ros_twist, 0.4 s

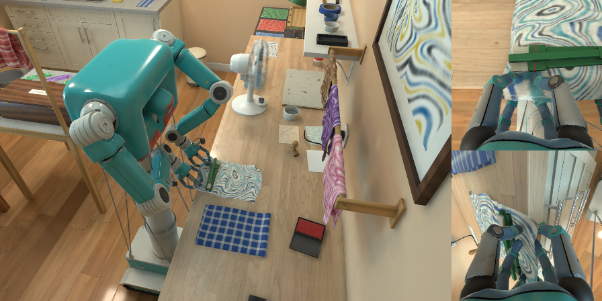R 245 -17 918, 68 2 -73, -53 71 -47, 22, tips 0 -18 123, 18 0 123, 0 18 123, -18 0 123. L 244 119 914, 67 1 -75, 54 -70 47, 22, tips 0 16 123, 18 0 124, 0 -20 124, -17 0 124. Base. Camera 582 -909 2011, -16 71 -69, 98 22 -1

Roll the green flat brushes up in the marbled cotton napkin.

right_twist: {linear: {x: -0.008, y: -0.002, z: 0.007}, angular: {x: -0.01, y: 0.08, z: 0.00}}
right_gripper: {position: 0.016}
right_thumb: {thumb_x: 0.000, thumb_y: 0.017, thumb_z: 0.002}
right_index: {index_x: -0.013, index_y: 0.000, index_z: 0.004}
right_middle: {middle_x: 0.000, middle_y: -0.012, middle_z: 0.004}
right_ring: {ring_x: 0.012, ring_y: 0.000, ring_z: 0.004}
left_twist: {linear: {x: -0.006, y: 0.000, z: 0.009}, angular: {x: 0.01, y: 0.05, z: 0.00}}
left_gripper: {position: 0.001}
left_thumb: {thumb_x: 0.000, thumb_y: -0.017, thumb_z: -0.010}
left_index: {index_x: -0.037, index_y: 0.000, index_z: -0.015}
left_middle: {middle_x: 0.000, middle_y: 0.035, middle_z: -0.015}
left_ring: {ring_x: 0.030, ring_y: 0.000, ring_z: -0.015}
cmd_vel: {linear: {x: 0.000, y: 0.000}, angular: {z: 0.000}}
